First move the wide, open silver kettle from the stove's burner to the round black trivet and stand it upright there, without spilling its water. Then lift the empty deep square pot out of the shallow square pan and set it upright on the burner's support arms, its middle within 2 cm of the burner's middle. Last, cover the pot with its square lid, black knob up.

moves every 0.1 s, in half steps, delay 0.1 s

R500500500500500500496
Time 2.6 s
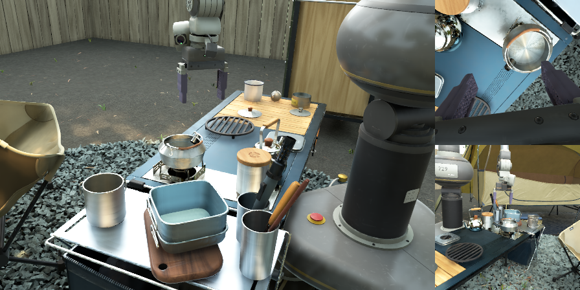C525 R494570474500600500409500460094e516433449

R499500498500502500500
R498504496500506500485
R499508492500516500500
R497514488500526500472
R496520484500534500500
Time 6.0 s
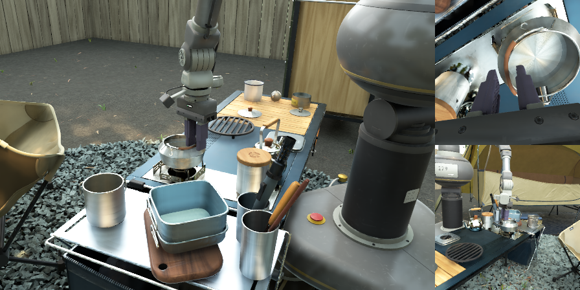C525 R492599464500600500423500564027e516465436

R500500500501500502473
hold
R500498500500500500500
hold
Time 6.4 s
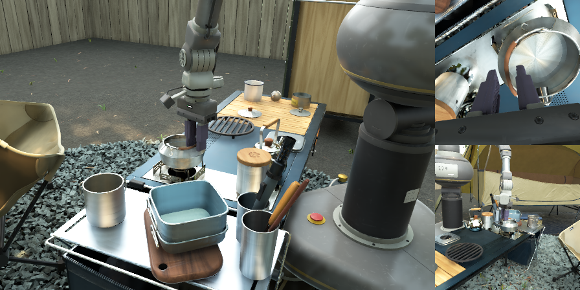C525 R492599464500600500423500564027e516465436

hold
R500500500
hold
hold
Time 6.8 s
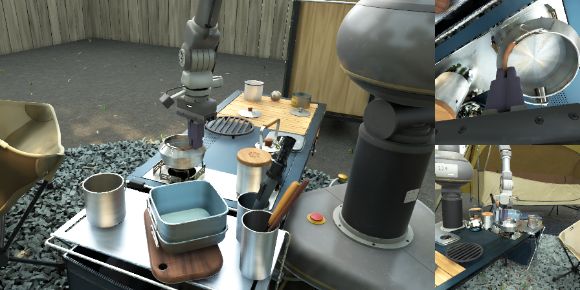C525 R491599465500600500423500564003e516465436

R500488500
R499476503e498480494
R495462504e497468493
R489456509e497468493
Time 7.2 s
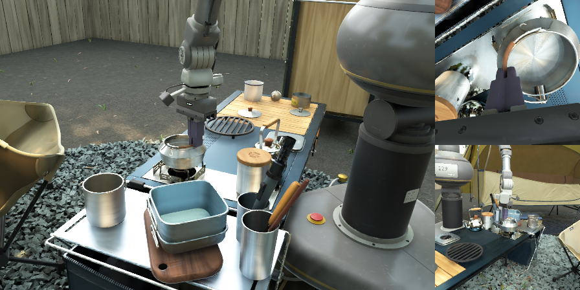C525 R491597465500600500423500564003e516464435

R482454514e498468494
R476456521
R471462525
R466468529
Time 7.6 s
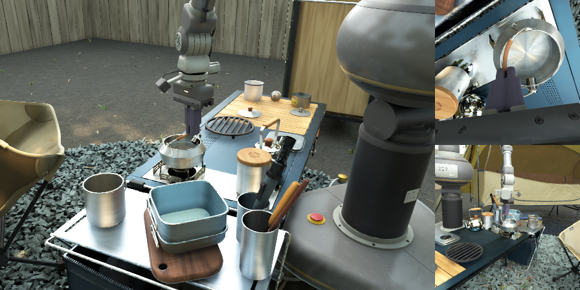C525 R488589467501600500423501564003e516457435

R463476530
R465478531
R477460529
R495438530
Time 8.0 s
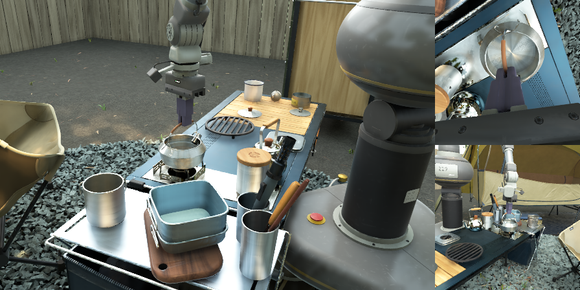C525 R483585472501600500423501564003e515457437

R514428550
R530436574e497440540
R540458594e496464558
R544476603
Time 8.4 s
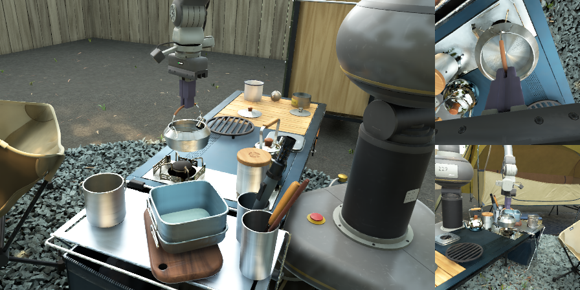C525 R485576481500600500423500564003e515449440

R546490607
R548498608
R547502606
R547504606
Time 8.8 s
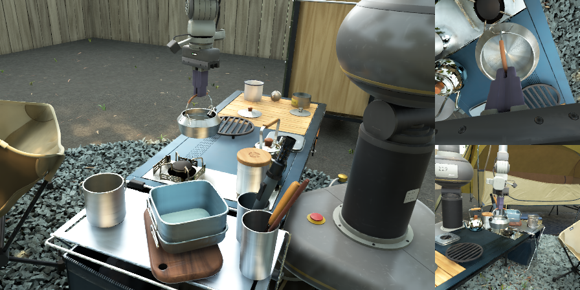C525 R493574499500600500423500564003e514446453

R546504607
R548506608e513516579
R548506608
R546508607
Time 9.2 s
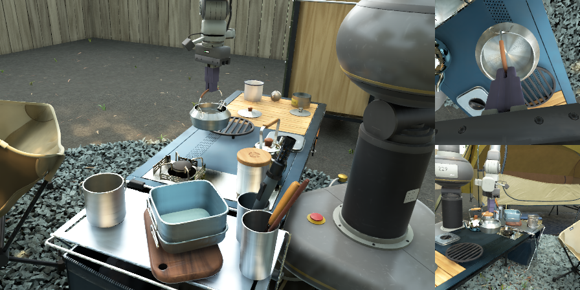C525 R502576519500600499423500564003e517449471

R546508607
R546510607
R547510606e528534575
R547514606
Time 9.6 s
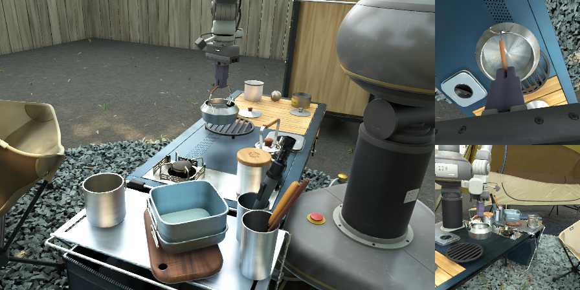C525 R509578537500600499423501564003e521454484

R543520599
R537528586
R526534559
R514534529
